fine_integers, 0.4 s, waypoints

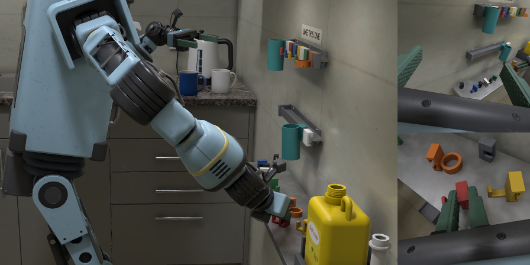R 427 -458 32, 69 44 -58, 54 -84 0, 14. L 456 264 370, 59 -80 -7, -80 -59 -9, 110. Base. Camera -166 -1626 572, 30 92 -25, 95 -30 2
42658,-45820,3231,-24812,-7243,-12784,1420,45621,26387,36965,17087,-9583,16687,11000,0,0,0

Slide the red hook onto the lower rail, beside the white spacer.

43297,-43958,3991,-24807,-7234,-12782,17,45620,26386,36967,17087,-9584,16687,11000,9,14,3
